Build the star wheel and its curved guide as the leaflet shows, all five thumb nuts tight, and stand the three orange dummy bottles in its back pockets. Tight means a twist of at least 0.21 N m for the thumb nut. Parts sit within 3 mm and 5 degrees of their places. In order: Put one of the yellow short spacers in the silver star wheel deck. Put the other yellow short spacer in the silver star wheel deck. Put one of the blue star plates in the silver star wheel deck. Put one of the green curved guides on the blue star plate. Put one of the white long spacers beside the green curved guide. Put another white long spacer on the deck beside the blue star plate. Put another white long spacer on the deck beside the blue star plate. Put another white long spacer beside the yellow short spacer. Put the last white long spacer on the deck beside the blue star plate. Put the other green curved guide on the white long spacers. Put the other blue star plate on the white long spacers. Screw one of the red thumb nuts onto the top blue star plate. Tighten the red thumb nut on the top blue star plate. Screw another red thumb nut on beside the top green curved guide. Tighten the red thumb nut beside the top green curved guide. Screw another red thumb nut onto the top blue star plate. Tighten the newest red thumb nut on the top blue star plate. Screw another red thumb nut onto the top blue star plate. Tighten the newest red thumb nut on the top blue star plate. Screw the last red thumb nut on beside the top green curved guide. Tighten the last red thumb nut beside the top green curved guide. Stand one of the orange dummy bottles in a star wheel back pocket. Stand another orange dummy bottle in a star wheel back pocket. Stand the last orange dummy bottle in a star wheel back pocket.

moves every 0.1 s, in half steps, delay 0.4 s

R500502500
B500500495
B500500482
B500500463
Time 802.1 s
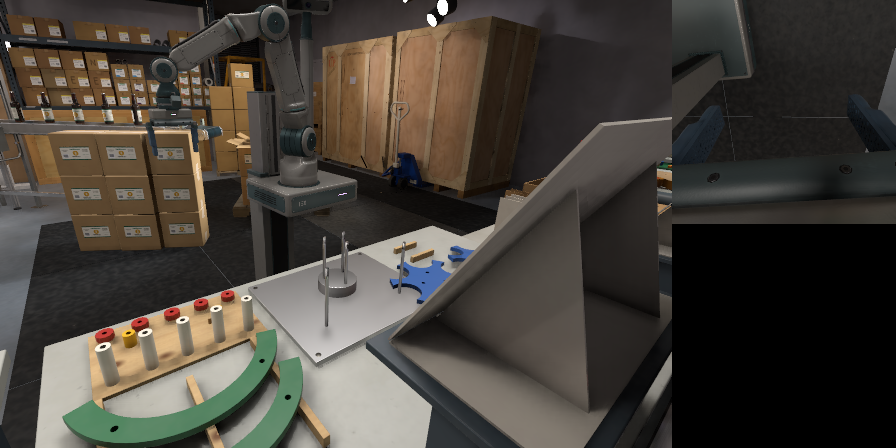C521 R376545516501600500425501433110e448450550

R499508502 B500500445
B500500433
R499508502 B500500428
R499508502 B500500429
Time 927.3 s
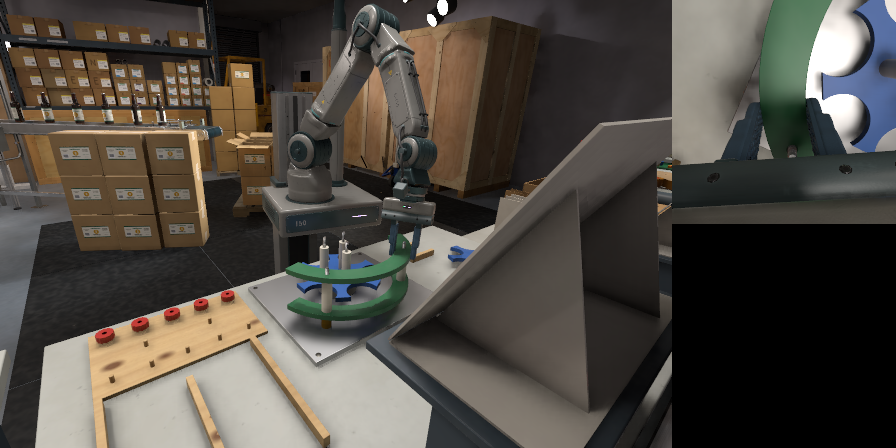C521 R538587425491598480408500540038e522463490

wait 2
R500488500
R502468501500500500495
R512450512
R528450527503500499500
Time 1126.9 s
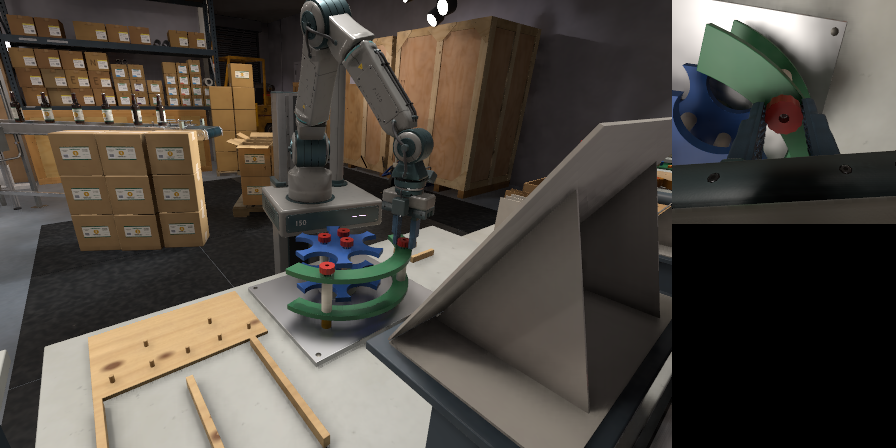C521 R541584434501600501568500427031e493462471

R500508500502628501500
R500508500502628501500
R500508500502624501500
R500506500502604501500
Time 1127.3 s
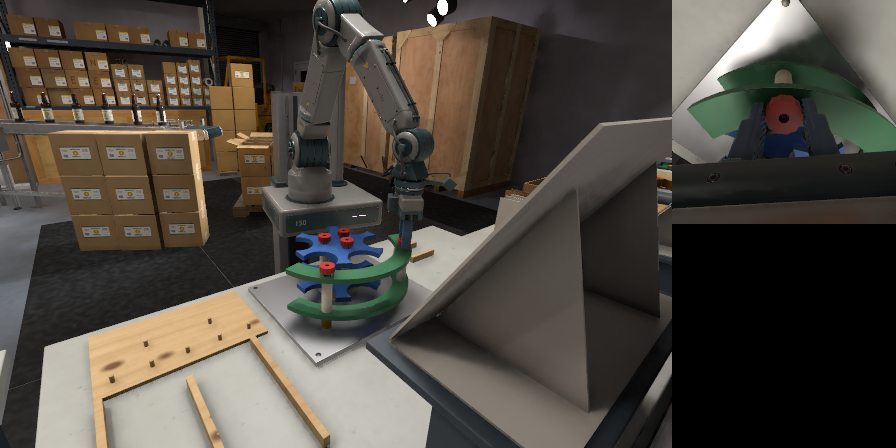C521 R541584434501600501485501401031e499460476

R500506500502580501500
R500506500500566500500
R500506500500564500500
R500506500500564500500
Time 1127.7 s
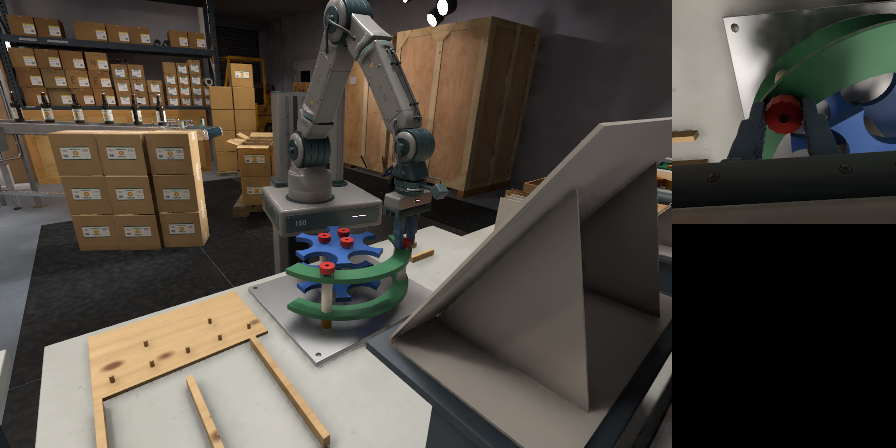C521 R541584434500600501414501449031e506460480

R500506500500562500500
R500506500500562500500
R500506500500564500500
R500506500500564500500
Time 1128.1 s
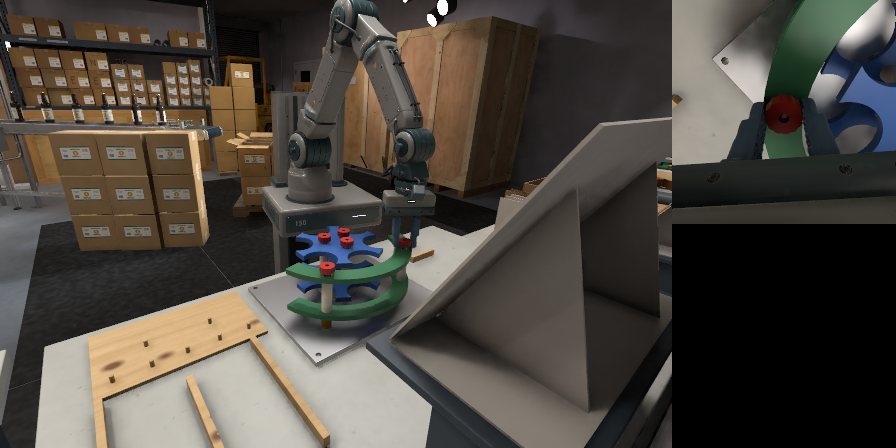C521 R541584434500600501400500499031e509460483

R500506500500562500500
R499506502500564500500
R499506502500562500500
R499506502500548500500
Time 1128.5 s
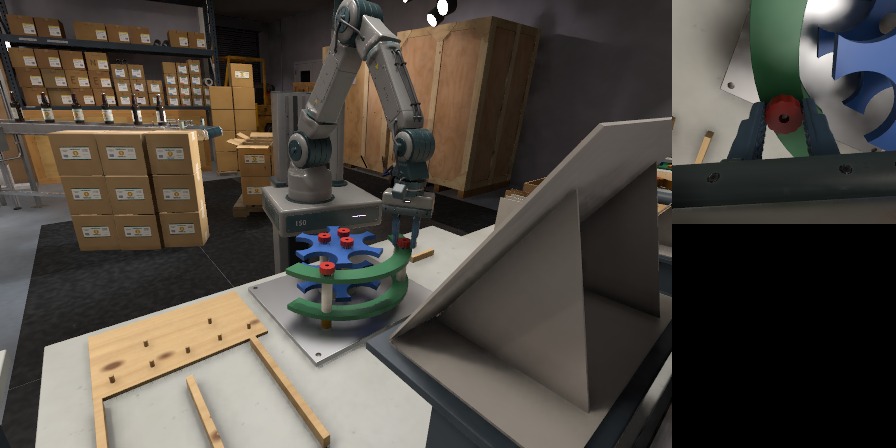C521 R541584434500600501409500543031e512460485

R499506502500532500500
R500502500500496500500
R498502499
hold
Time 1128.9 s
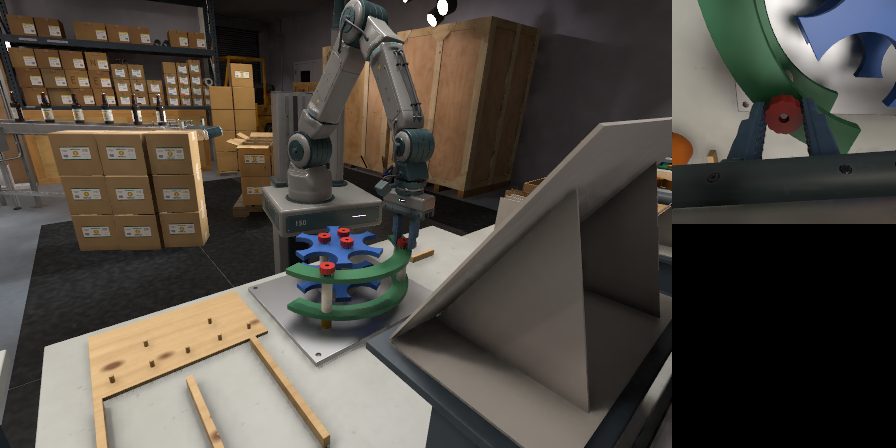C521 R541584434500600501436499577031e515460487

hold
hold
R498502499500524500500
R498502499500546500500
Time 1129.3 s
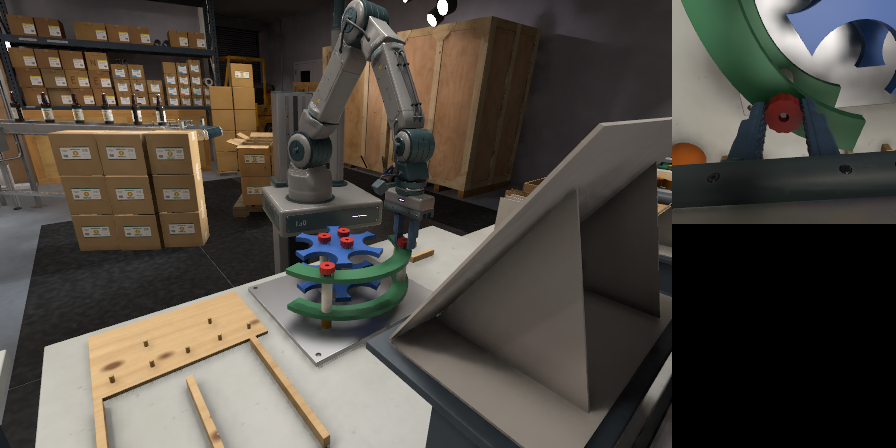C521 R541584434500600501441499581031e515460487

R499502502500542500500
hold
R499504502
hold
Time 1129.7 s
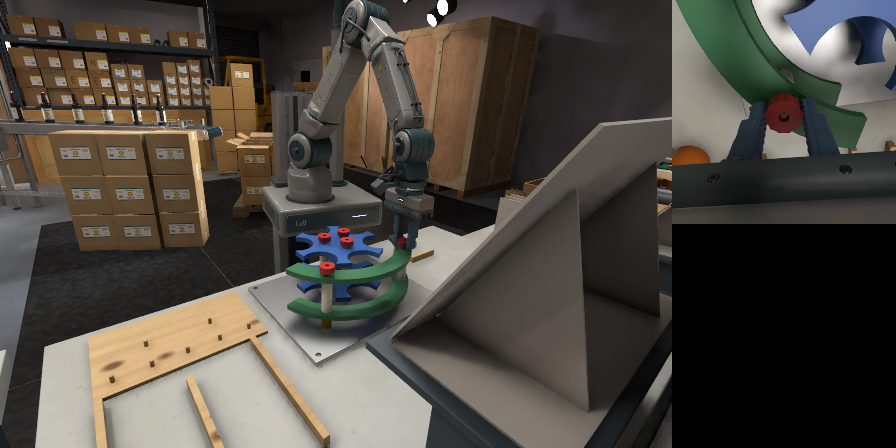C521 R541584434500600501449499586031e516460487

hold
R499504502500526500500
R499504502500548500500
R499504502500540500500
R499504502500518500500
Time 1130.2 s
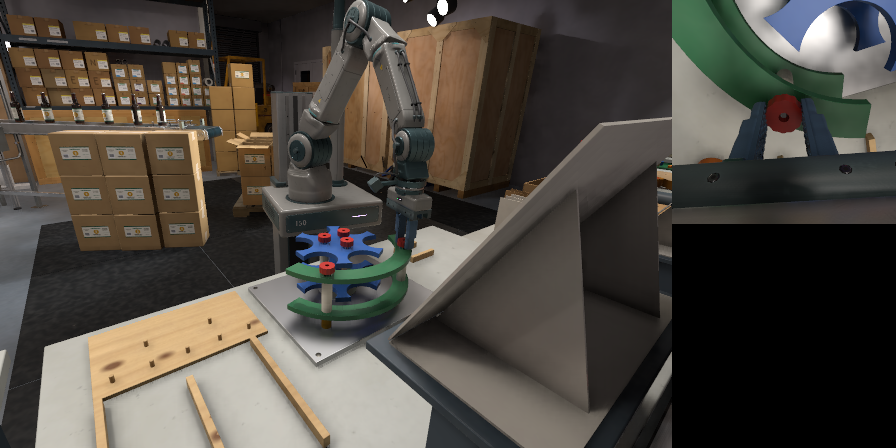C521 R541584434500600501461499592029e517460488

hold
hold
R499502502500500500500
hold
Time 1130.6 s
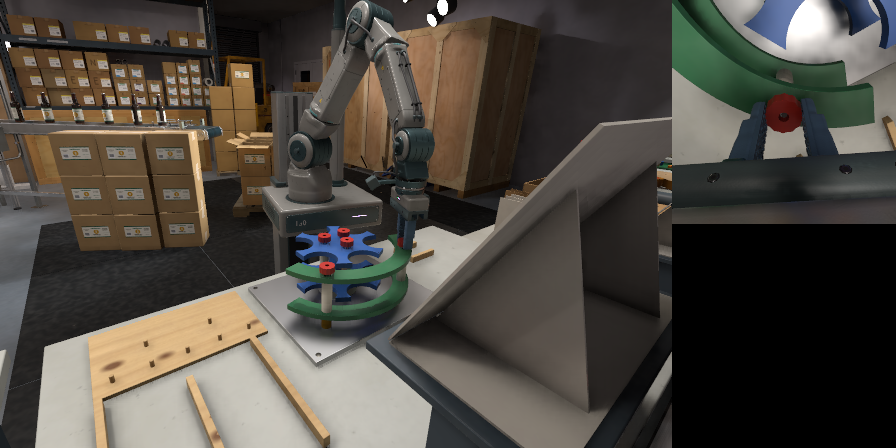C521 R541584434500600501482499598029e518461489

hold
R499502502500500500490
R499502502500500500515
hold
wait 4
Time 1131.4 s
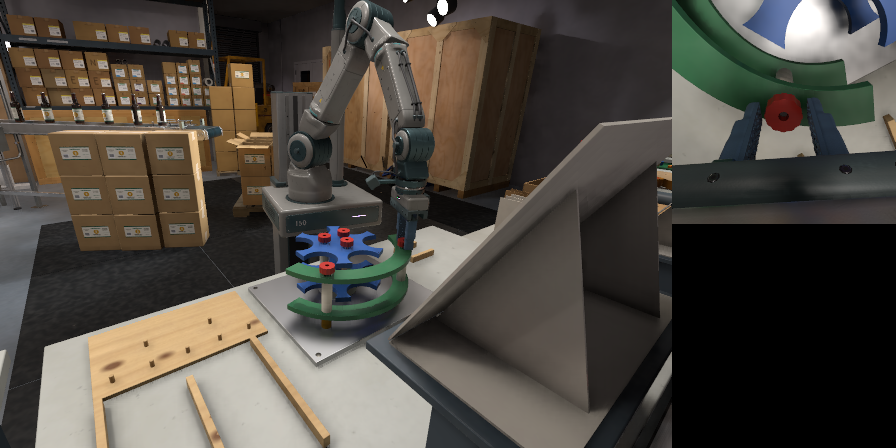C521 R541583434500600501483499599044e518461489

R498490499500502500500
R501468498500498500511
R512442497498480504500
R529428493499460508500
R555426484496446509500
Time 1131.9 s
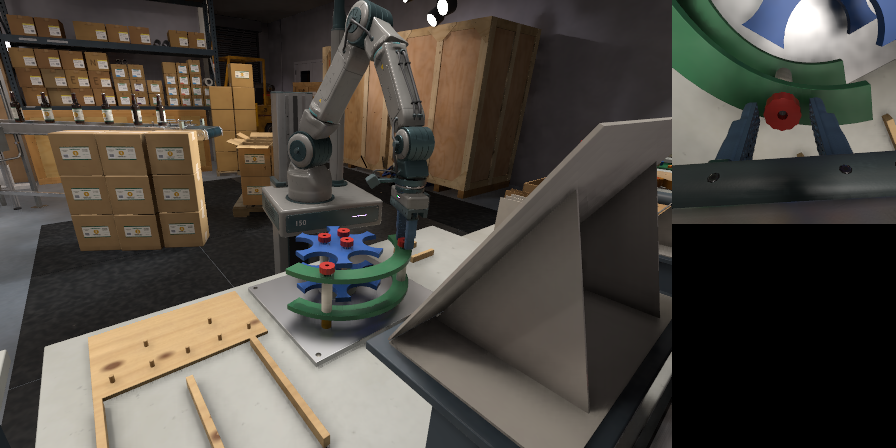C521 R541583434500600501483499598044e518461490

R577430476496440509500
R592440472493438510500
R602448469493438510500
R606456469492438510500
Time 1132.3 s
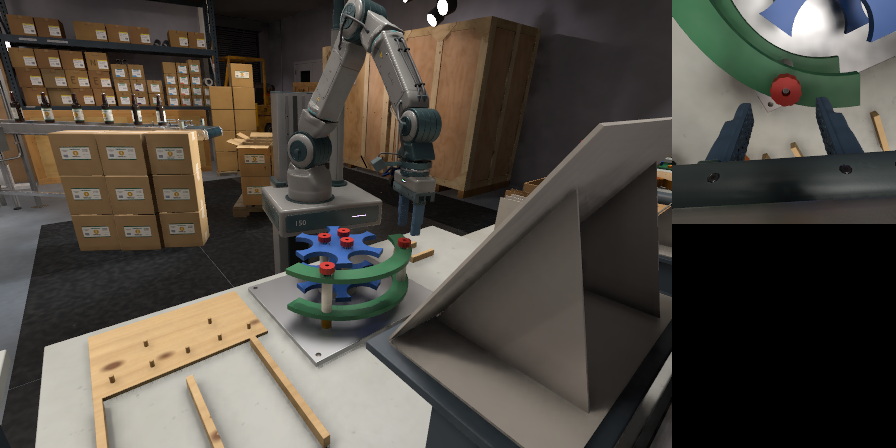C521 R543571433498600500470499595055e515457494

R607460467491438507500
R607464467491436505500
R610464466490436504500
R611468464490438504500
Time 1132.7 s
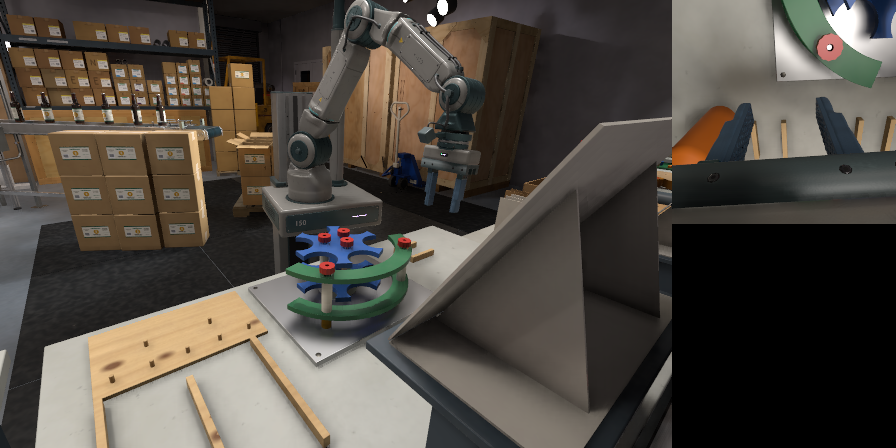C521 R561557428493600494433499575055e519459495

R609472468488440502500
R599488472491448501500
R581502478491456501500
R552518485494470500500
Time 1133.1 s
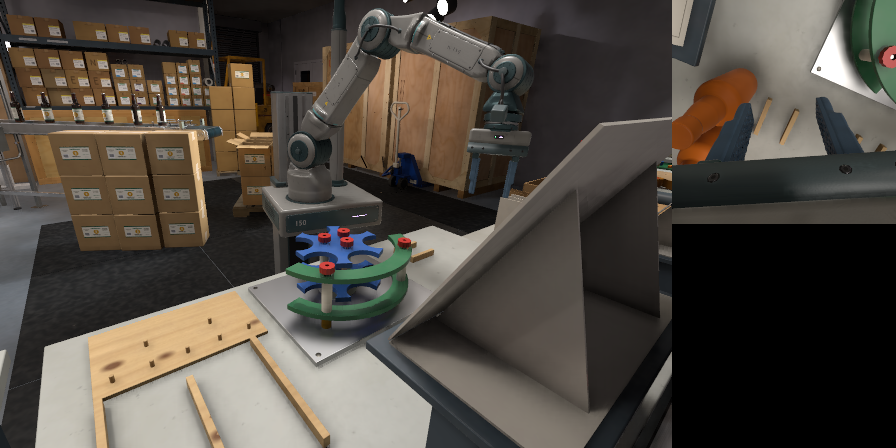C521 R583548421493599485408499538055e528466491

R525524491496482498500
R506518496498492499500
R501512498498496499500
hold
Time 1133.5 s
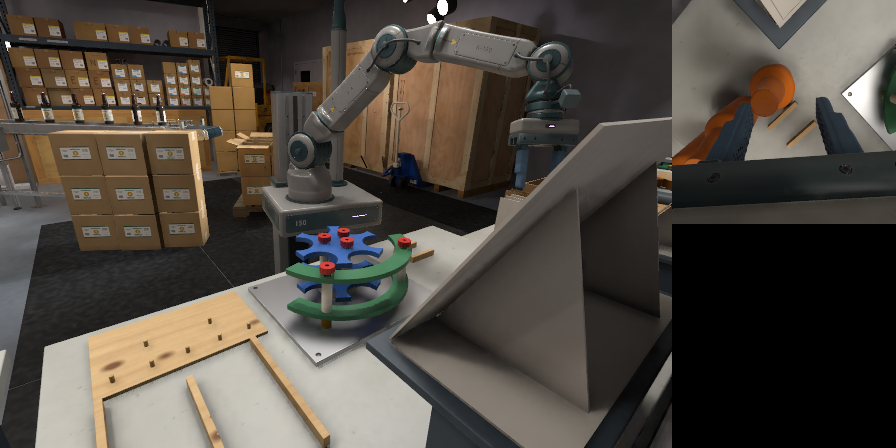C521 R603543415499597477400499502055e537475485

hold
hold
R500508500
R500510500
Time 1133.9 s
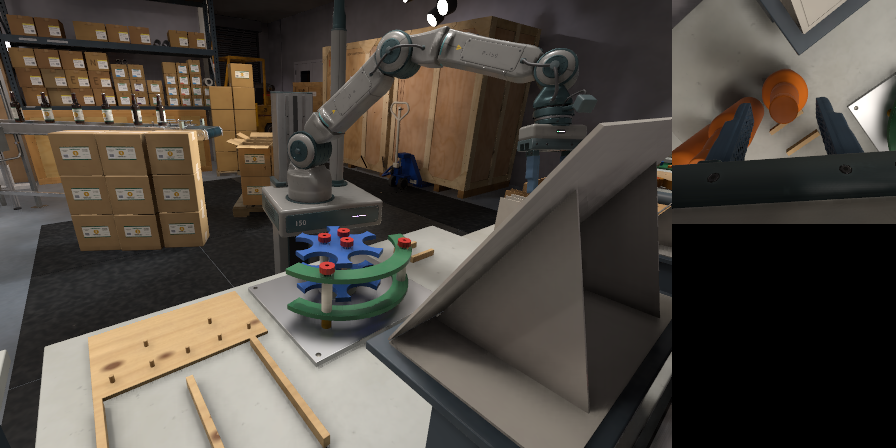C521 R606545414501597475400499493055e538477484

R500520500
R501534503501500498500
R501550503
R499558502
R500556500
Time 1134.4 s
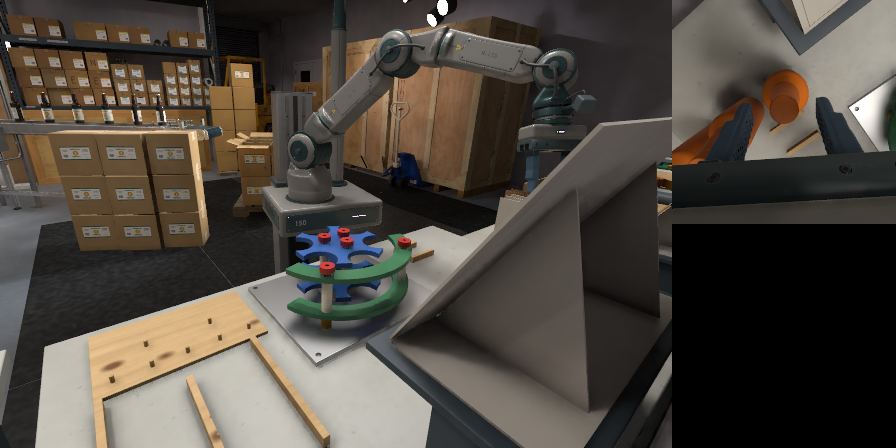C521 R606546414501597475400499493055e538476484

R501546498
R500528500
hold
hold
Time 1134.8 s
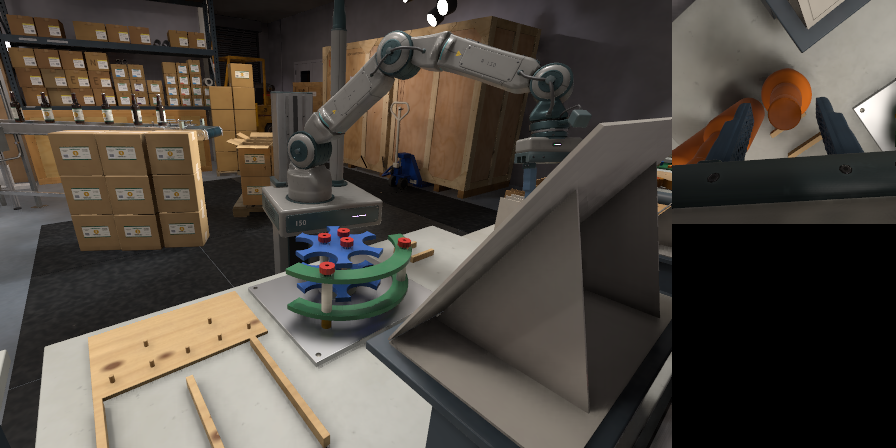C521 R606553414502597475400500493055e539477484

R500506500500500500460
R500508500500500500460
R500508500500500500460
R500508500500500500490
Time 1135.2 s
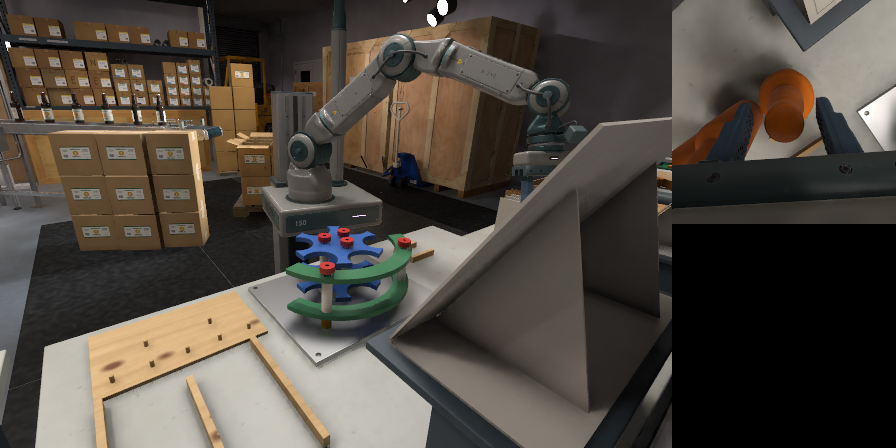C521 R606558414502597475400500493055e539479483

R500508500500500500490
R500508500500500500490
hold
hold
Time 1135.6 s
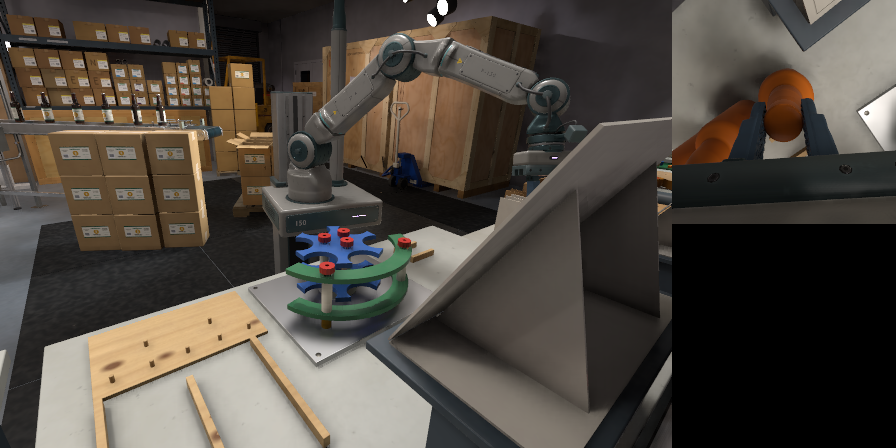C521 R606558414502597475400500493029e539479483

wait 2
R500498500
R500484500
R500462500
R497442501
R493420501
R489410500
R480406500
R467410501
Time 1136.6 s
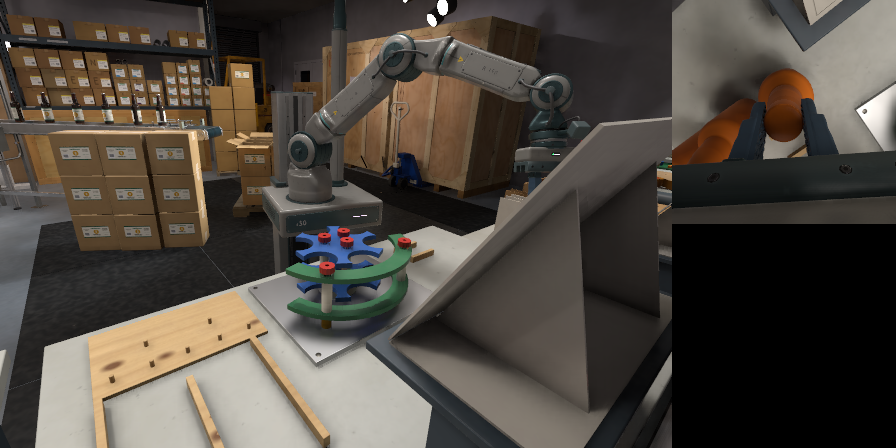C521 R606555414501597476400499493029e539478483

R449416502
R432426502
R418442500
R409458501
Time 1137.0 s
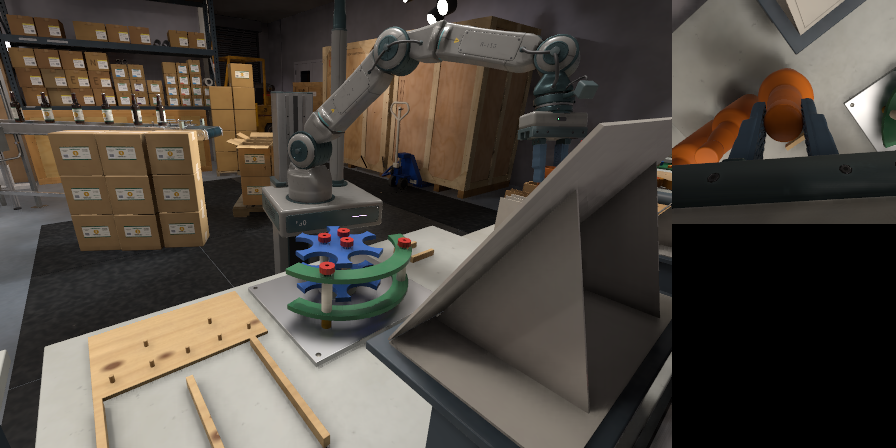C521 R604537414501597476400500493029e536474485

R403474503
R399484503
R395490501
R395494501
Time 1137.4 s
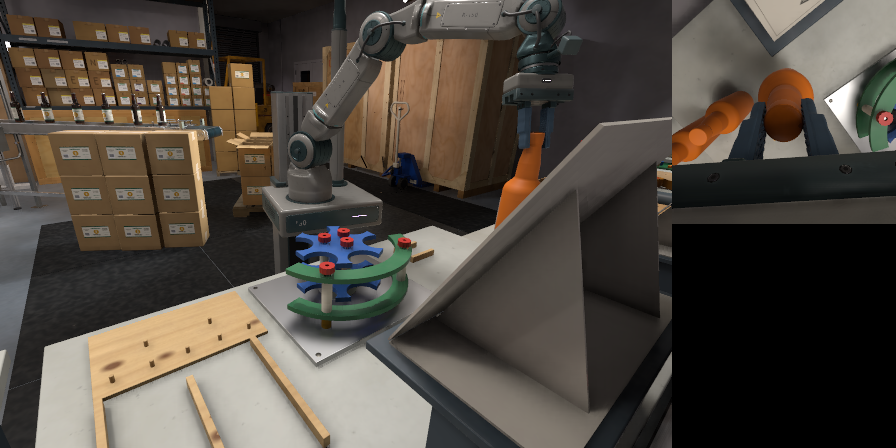C521 R592522414502597476400500493029e526465488

R397498502
R396498504
R397496502
R397496502
